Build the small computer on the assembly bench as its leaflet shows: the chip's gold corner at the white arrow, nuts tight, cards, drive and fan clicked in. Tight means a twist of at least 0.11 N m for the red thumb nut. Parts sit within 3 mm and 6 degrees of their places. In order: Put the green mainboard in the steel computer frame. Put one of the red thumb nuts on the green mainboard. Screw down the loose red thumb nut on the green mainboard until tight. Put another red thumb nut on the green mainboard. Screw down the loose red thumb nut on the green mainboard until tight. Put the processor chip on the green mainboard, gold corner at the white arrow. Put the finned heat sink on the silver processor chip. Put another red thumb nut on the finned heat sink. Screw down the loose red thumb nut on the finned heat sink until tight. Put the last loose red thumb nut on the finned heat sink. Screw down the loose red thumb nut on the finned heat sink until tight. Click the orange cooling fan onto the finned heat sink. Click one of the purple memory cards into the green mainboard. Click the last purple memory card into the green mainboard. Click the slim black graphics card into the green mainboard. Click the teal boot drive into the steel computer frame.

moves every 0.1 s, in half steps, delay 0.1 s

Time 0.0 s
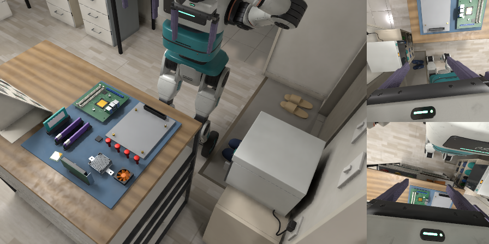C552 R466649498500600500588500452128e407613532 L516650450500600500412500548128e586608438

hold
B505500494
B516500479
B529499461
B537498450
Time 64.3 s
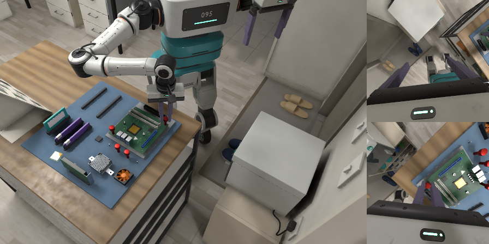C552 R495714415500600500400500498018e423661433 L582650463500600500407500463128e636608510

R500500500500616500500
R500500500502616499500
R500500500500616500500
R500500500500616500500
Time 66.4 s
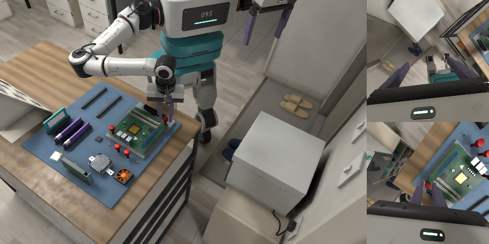C552 R495714415500600500400500502027e423661433 L582650463500600500407500463128e636608510

R500500500500384500500
R500500500498384501500
R500500500500384500500
R500500500500384500500
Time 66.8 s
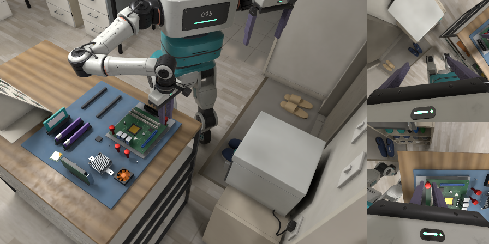C552 R495714415500600500444500417027e423660433 L582650463500600500407500462128e636608510

R500500500499384498500
R500500500499384498500
R500500500500384500500e502494499
R500500500498384501500
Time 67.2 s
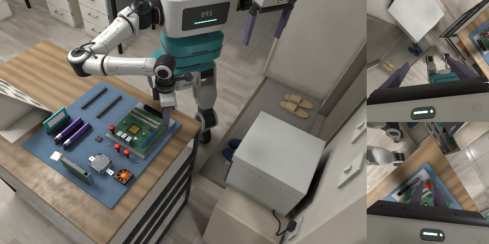C552 R495714415501600500518500402027e423660434 L582650463500600500407500462128e636608510

R500500500498384501500
R498500501500384500500
R500500500500382500500
R500500500500382500500
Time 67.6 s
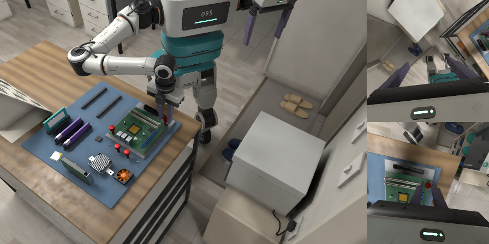C552 R495714415501600500592499461027e423659434 L582650463500600500407500462128e636608510

R500500500500384500500
R500500500498384501500e497490499
R500500500498384501500
R500500500500384500500
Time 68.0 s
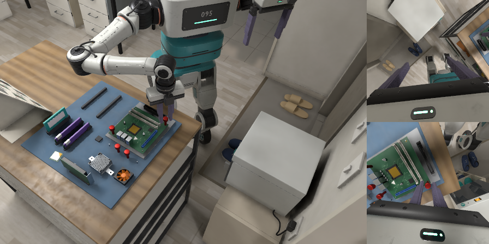C552 R495714415501600500593499538027e423659434 L582651463500600500407500462128e636608510

R500500500500392500473
R500500500498432501500
hold
hold
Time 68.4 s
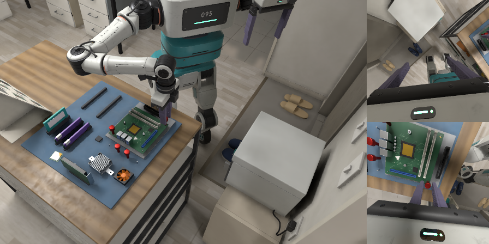C552 R495714415500600500544500590027e423658433 L582650463500600500407500463128e636608510

hold
hold
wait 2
R500500500502548499500
R500500500502598499500
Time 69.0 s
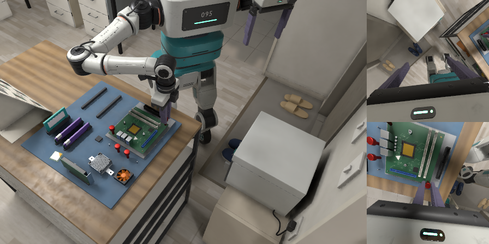C552 R495714415500600500543500590018e423658433 L582650463500600500407500463128e636608510

R500500500500616500500
R500500500502616499500
R500500500502616499500
R500500500502616499500
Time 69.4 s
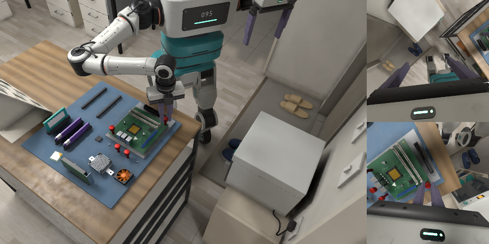C552 R495714415500600500598500521018e423659433 L582650463500600500407500462128e636608510

R500500500502616499500e498496501
R500500500500616500500
R500500500500616500500
R500500500500616500500
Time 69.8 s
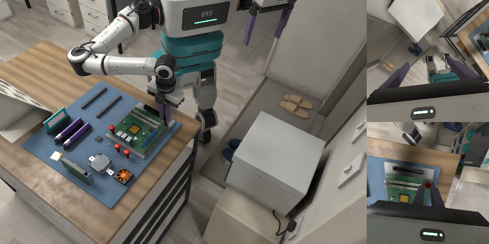C552 R495714415500600500584500447018e423659433 L582650463500600500407500463128e636608510

R500500500500616500500
R500500500500616500500
R500500500500616500500
R500500500500616500500e494496501
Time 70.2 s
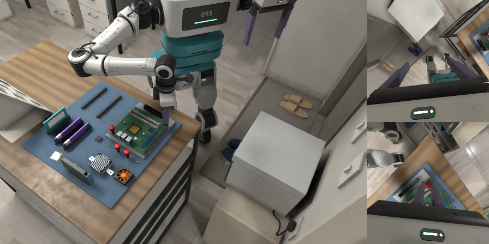C552 R495714415500600500501500400018e423660433 L582650463500600500407500462128e636608510

R500500500500616500500
R500500500502618499500
R500500500502618499500
R500500500500616500500
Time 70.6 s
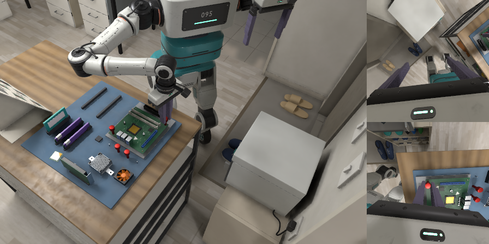C552 R495714415500600500431500428018e423660433 L582650463500600500407500463128e636608510

R500500500500616500500
R500500500500616500500
R500500500500616500500
R500500500500616500500e500496500
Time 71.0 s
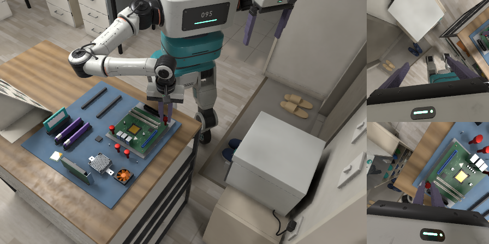C552 R495714415500600500400500508018e423661433 L582650463500600500407500463128e636608510

R500500500500616500500
R500500500500616500500
R500500500500616500500
R500500500500608500515
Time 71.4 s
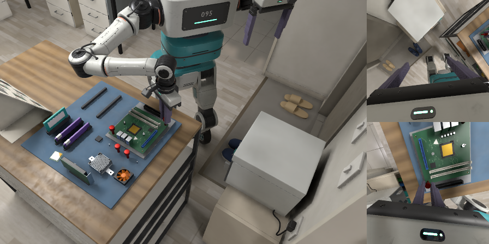C552 R495714415500600500453500588018e423661433 L582650463500600500407500462128e636608510

R500500500500568500509
hold
hold
hold
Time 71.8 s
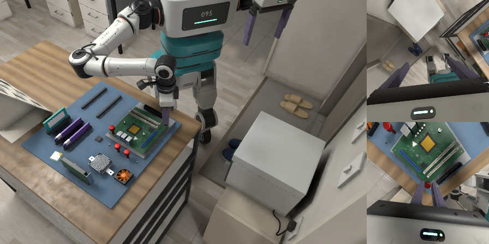C552 R495714415500600500492500600029e424662433 L582650463500600500407500462128e636608510

hold
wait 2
R500500500500452500500
R500500500500402500500
R500500500500386500500
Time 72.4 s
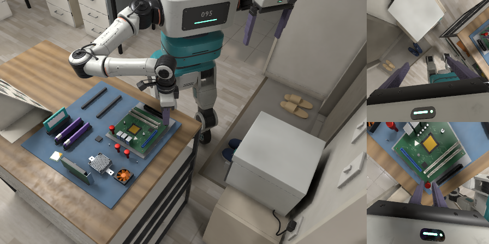C552 R495714415500600500477500597027e424662433 L582650463500600500407500462128e636608510

R500500500500384500500
R500500500500384500500e494492501
R500500500499384498500
R500500500499384498500
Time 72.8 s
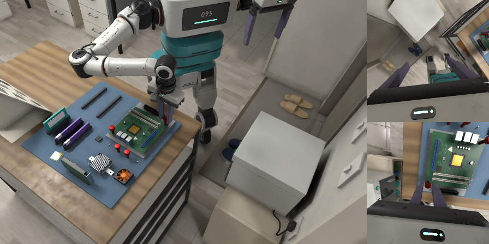C552 R495714415500600500416500554027e423661433 L582650463500600500407500462128e636608510

R500500500500384500500
R500500500500384500500
R501500502500384500500
R500500500498384501500
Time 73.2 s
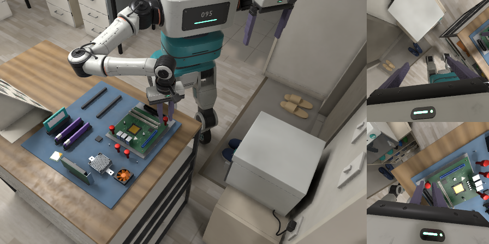C552 R495714415500600500409501459027e423661433 L582650463500600500407500463128e636608510

R500500500498384501500
R500500500500384500500e500494500
R500500500500384500500
R500500500500384500500
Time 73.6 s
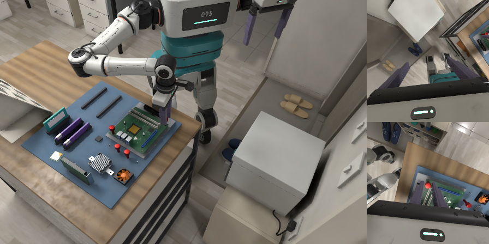C552 R495714415500600500463500407027e423660433 L582650463500600500407500463128e636608510

R500500500500384500500
R500500500500384500500
R500500500500384500500
R500500500500384500500e496490500
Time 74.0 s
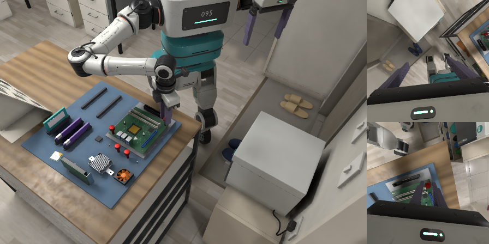C552 R495714415500600500558500419027e423660433 L582650463500600500407500462128e636608510

R500500500500384500500
R500500500500384500500
R500500500500384500500
R500500500500384500500
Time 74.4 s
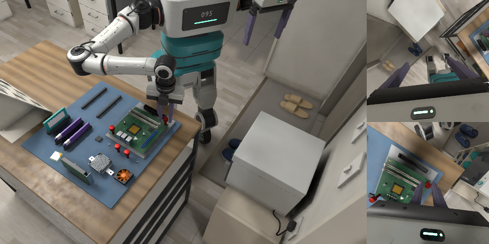C552 R495714415500600500600500494027e423659433 L582650463500600500407500462128e636608510

R500500500498384501500
R500500500498384501500
R500500500500392500473
R500500500500432500500
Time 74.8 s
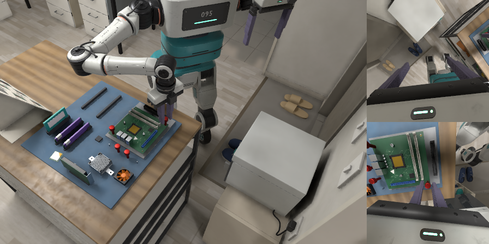C552 R495714415500600500576500565027e423659433 L582650463500600500407500463128e636608510

hold
hold
R500500500500500500500
hold
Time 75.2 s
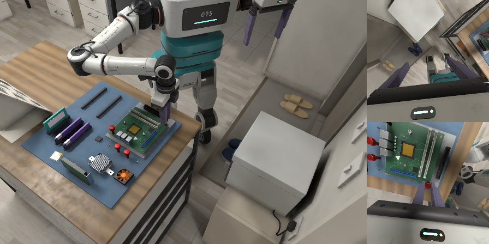C552 R495714415500600500544500590019e423659433 L582650463500600500407500463128e636608510

hold
hold
R500500500500550500500
R500500500500598500500
R500500500500614500500e500498500
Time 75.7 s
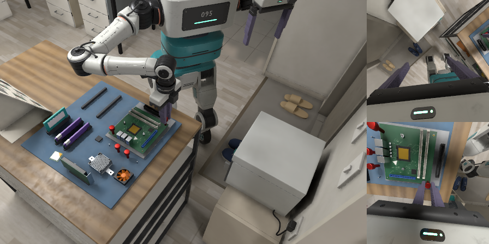C552 R495714415500600500565500576018e423659433 L582650463500600500407500463128e636608510

R500500500500616500500
R500500500502616499500
R500500500502616499500
R500500500500616500500
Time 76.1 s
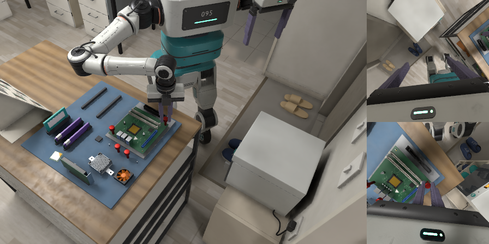C552 R495714415500600500600500499018e423659433 L582650463500600500407500462128e636608510

R500500500500616500500e500498500
R500500500500616500500
R500500500500618500500
R500500500500618500500
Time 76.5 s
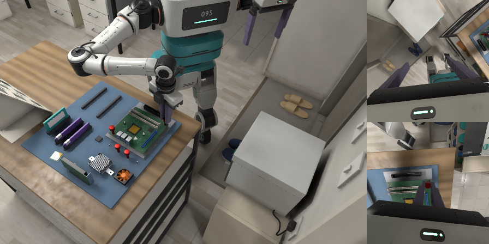C552 R495714415500600500562500422018e423659433 L582650463500600500407500462128e636608510

R500500500500616500500
R500500500500616500500e496496500
R500500500500616500500
R500500500500616500500
